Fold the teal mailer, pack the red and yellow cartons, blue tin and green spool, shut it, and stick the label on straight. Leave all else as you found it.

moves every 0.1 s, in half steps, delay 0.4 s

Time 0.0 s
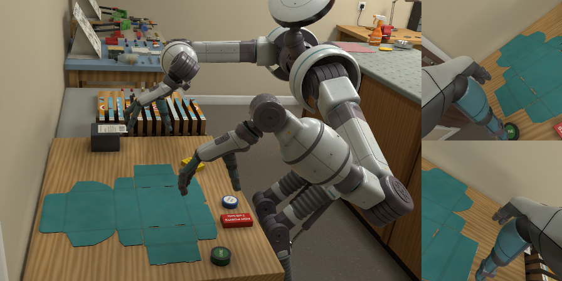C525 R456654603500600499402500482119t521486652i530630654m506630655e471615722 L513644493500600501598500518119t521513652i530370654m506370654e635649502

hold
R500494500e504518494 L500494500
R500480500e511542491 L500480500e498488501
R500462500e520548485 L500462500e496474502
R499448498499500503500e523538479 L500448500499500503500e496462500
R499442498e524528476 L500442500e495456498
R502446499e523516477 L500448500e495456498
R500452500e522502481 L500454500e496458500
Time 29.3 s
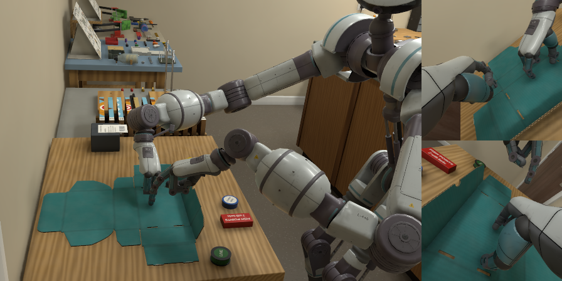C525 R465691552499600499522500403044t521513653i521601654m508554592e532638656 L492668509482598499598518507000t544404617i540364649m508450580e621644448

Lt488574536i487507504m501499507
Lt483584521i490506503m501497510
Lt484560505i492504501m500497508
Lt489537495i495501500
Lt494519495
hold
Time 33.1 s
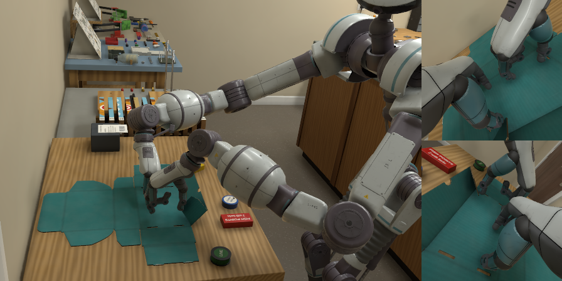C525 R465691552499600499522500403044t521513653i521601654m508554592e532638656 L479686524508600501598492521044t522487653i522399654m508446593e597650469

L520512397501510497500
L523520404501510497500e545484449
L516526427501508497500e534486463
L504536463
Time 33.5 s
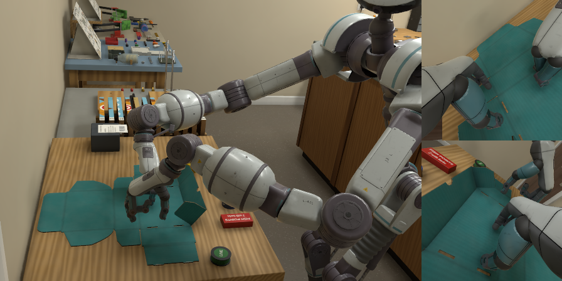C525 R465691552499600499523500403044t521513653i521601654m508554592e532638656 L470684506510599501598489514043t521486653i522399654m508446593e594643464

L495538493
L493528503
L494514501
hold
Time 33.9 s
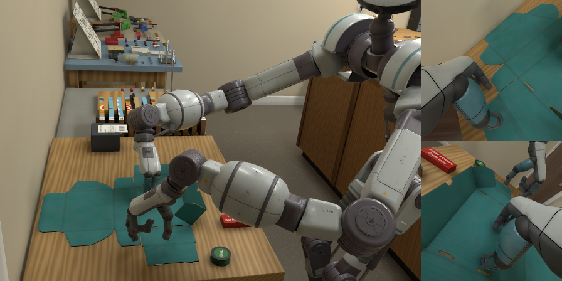C525 R465691552499600499522500403044t521513653i521601654m508554592e532638656 L475686487512599501599488507043t521486653i522399654m508446593e603640454

L496508500
hold
hold
L494510501
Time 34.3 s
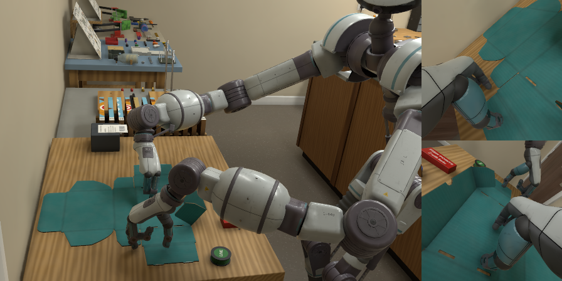C525 R465691552499600499523500403044t521513653i521601654m508554592e532638656 L475690487512599501599488507043t521486653i522399654m508446593e604641455

L492514501
L493514503
L493512505
L491512510
L491512515
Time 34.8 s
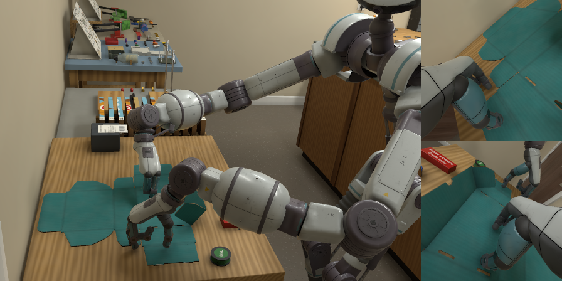C525 R465691552499600499522500403044t521513653i521601654m508554592e532638656 L475691487512599501599488507043t521486653i522399654m508446593e604641455

L492512512
hold
L493510499i500499501
hold
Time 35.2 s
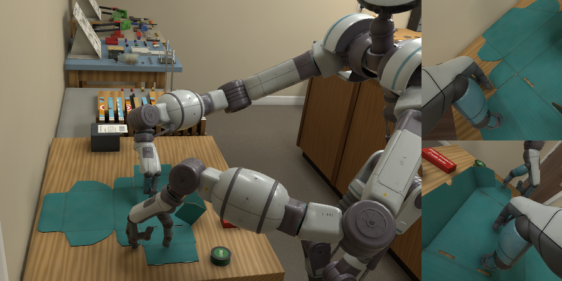C525 R465691552499600499522500403044t521513653i521601654m508554592e532638656 L475691489512599501599488507043t521486653i521399654m508446593e603642456

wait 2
L494512501i501498500
L493512503i501497500
L493512505
L493510505i501497500
hold
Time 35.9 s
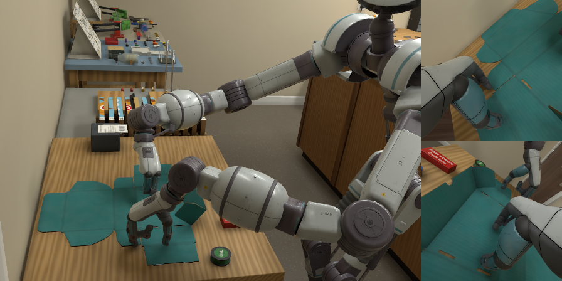C525 R465691552499600499522500403044t521513653i521601654m508554592e532638656 L474691490511599501599488507043t521486653i521400655m508446593e603642456

Li501497500
hold
hold
L492506506i502496500
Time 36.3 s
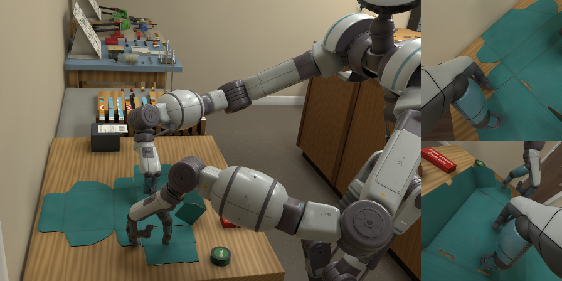C525 R465691552499600499522500403044t521513653i521601654m508554592e532638656 L474691490512599501599488508043t521486653i521400655m508446593e603642457

L492502508
L491494509
L491484510
L490478513
L489478516
L488478518i503497500
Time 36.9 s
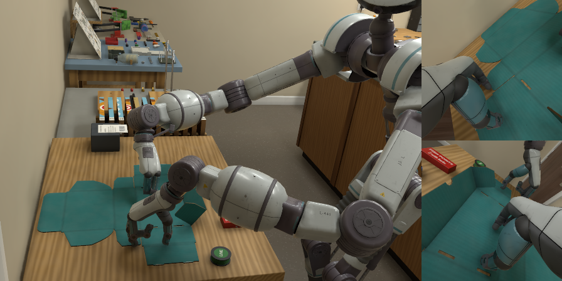C525 R465691552499600499522500403044t521513653i521601654m508554592e532638656 L474691490512599501599488508043t521486653i521399654m508446593e602642457

L487478521
L486480524
L486484524i503497501
L489494520
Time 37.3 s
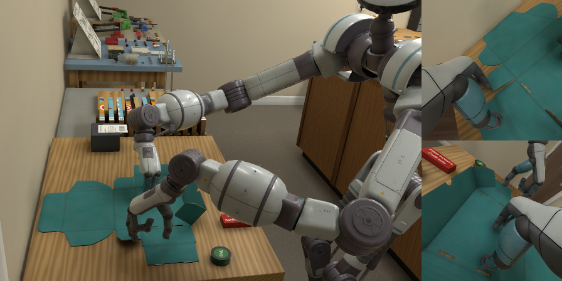C525 R465691552499600499522500403044t521513653i521601654m508554592e532638656 L474686491512599501599488509043t521486653i521399654m508446593e601641456

Li503496501
hold
hold
L495516489505502498500
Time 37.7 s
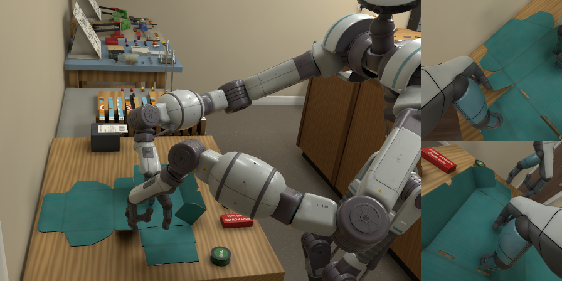C525 R465691552499600499522500403044t521513653i521601654m508554592e532638656 L473680494512599500599488509043t521486653i521400654m508446593e599640457

L499522472508502499500
L502544460517502499500
L502560460524502500500i501499500
L498558477523502498500i500501500
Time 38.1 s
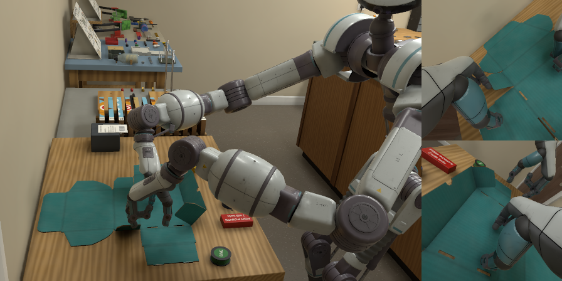C525 R465691552499600499522500403044t521513653i521601654m508554592e532638656 L473679495511599501599489508043t521486653i522398655m508446593e599639457

L493536499515502500500i498502500
L488500516i498502500
L489478525502500499500i499501500
L488464532
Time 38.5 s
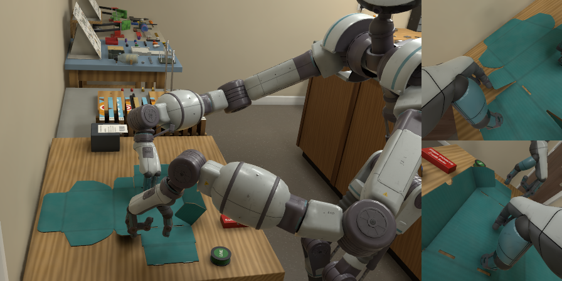C525 R465691552499600499522500403044t521513653i521601654m508554592e532638656 L474685489511599511599488506045t521486653i524396655m508446593e604642455

L485470541e480490504
L479482551504502498500
L474494555505502498500
L470504561499502498500
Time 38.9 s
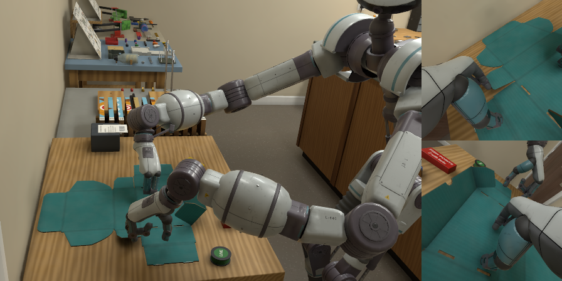C525 R465691552499600499523500403044t521513653i521601654m508554592e532638656 L474686490511598518599488505043t521486653i521399655m508446593e604643456

L469510564488500499500
L470518566479500498500i501499499
L474530560475500498500
L478540549479500498500i501498500
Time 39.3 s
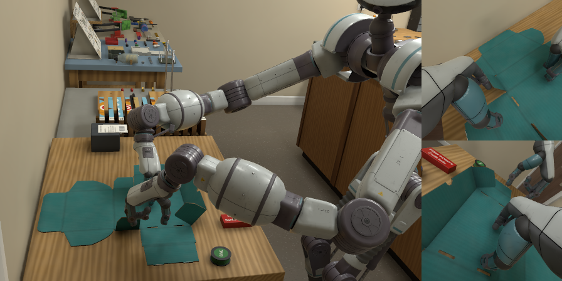C525 R465691552499600499522500403044t521513653i521601654m508554592e532638656 L471680500511597520599488505043t521486653i521399655m508446593e600642458

L481542537484500498500
L486540524
L490528513497502499500
L496494502500510500500e501490487
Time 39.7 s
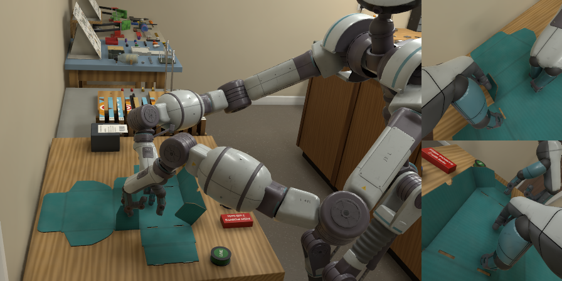C525 R465691552499600499522500403044t521513653i521601654m508554592e532638656 L466682513512599508599488506043t521486653i522400654m508446593e591643467

L499454494501520502500
L498422486500528504500i499500500
L498414486502530504500
L498444490501520502500
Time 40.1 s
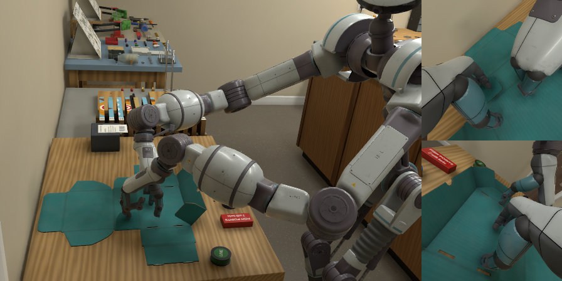C525 R465691552499600499522500403044t521513653i521601654m508554592e532638656 L464688518512599501599488507043t521486653i522398654m508446593e587644472

Li500501500
hold
hold
hold
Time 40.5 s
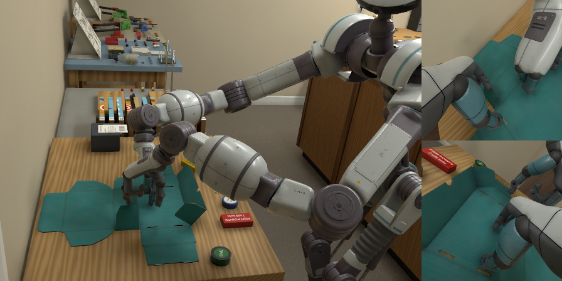C525 R465691552499600499523500403044t521513653i521601654m508554592e532638656 L465674517509600499599491489044t521486653i521398654m508446593e587638465

hold
hold
hold
R500516504
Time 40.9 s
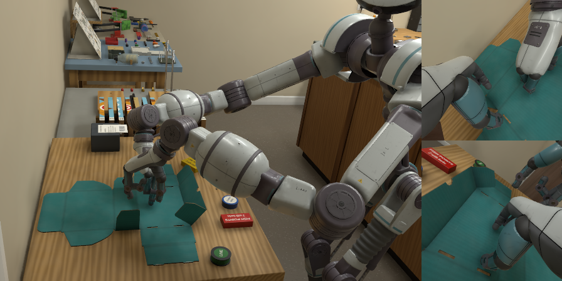C525 R465691552499600499522500403044t521513653i521601654m508554592e532638656 L466671516509600498599491486043t521486653i521399654m508446593e587637464

R502480504500500500500t501501501i501501501 L493508499500502500500
R501446502498504501500t501498501i501501501m500500501 L497508503499514503500
R502422504498508501500t500497500i500502500 L507508510496528506500
R509434511498514501500i500502500e499478531 L514514516497536508500
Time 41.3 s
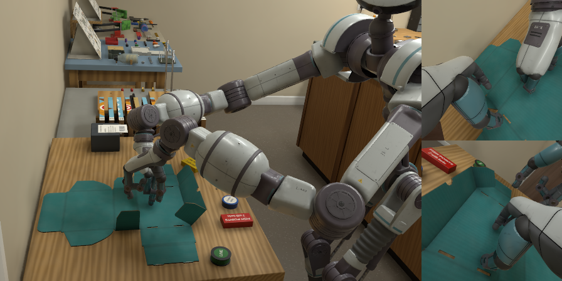C525 R465691552499600499522500403044t521513653i521601654m508554592e532638656 L466671516509600498599491486043t521486653i521399654m508446593e587637464

R510460517498522501500e508492547 L513520514497538508500
R506474524496530500500e518502555 L507520512497536508500
R508486527496534500500 L506522515496536506500
R508484529495536502500 L506516515497536508500
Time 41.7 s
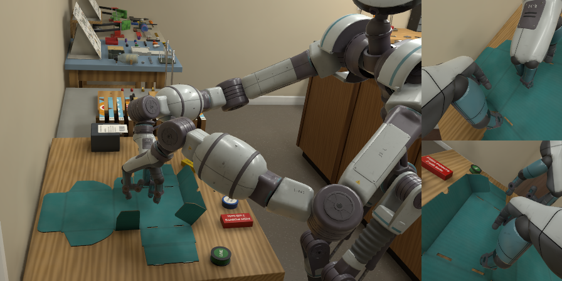C525 R465682553499600499520499402045t521513654i521603655m508554592e531636660 L465672517507600496597493477043t521486653i521399654m508446593e588637463

R513486529495538502500 L510516513497536508500
R516490530494538501500 L512518512494536507500
R511488530495538502500 L507516512494536507500
R511490530496538502500 L507518512497536508500
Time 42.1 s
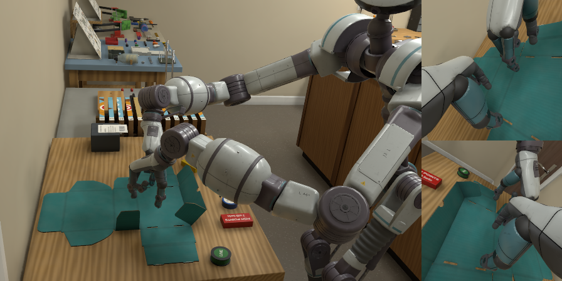C525 R466674557497600497500497400047t521512653i521604655m508554592e534635671 L466675520499600492587497452043t521486653i521399654m508446593e590637462

R511490530496538502500 L507520512497536508500
R511488530496538502500 L509518511496536506500
R513488529495538502500 L509516511496536506500
R511488530495538502500 L507518512496534506500
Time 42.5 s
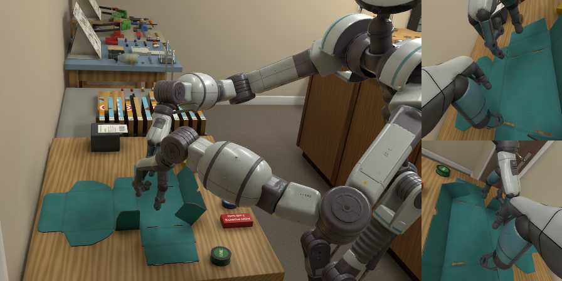C525 R469670563494600494473493404047t521512653i521604655m508554592e540637683 L468677523491599490572499430043t521486653i521399654m508446593e591637461

R511490530496538502500 L507522510496532506500
R511492530496538502500 L507524510496530506500
R513492529496538502500 L506528508498526505500e497502503
R515496528496538502500 L504538505499516503500
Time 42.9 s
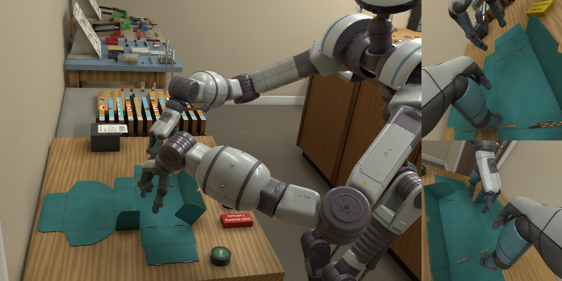C525 R471667569491599492447489416047t521512653i521604655m508554592e546639691 L469680525482598491551501414043t521486653i521399654m508446593e591637461

R515498528496538502500 L501544502498508501500
R514500531497538503500 L501532502
R515502528497536503500 L501512502500500500500
R510502517498524501500
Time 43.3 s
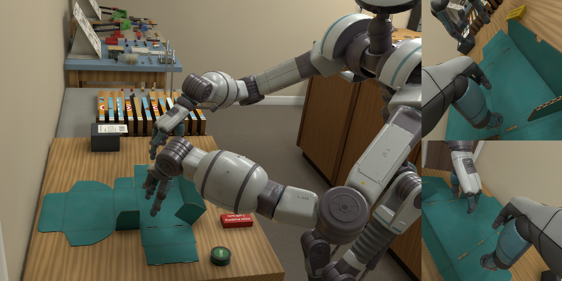C525 R473664576488599492426485434047t521512653i521604655m508554592e552643695 L470685527476597493531501405043t521486653i521399654m508446593e591638462

L502502499
R500504500
hold
hold
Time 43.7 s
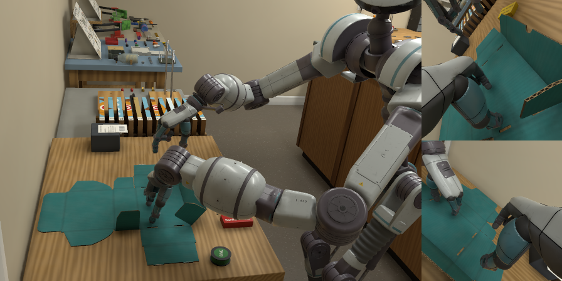C525 R476663582484598492412482457047t521512653i521604655m508554592e558648697 L470690528475597493527500404043t521486653i521399654m508446593e591639463

hold
L503500501
L505498502
R500502500 L505496502
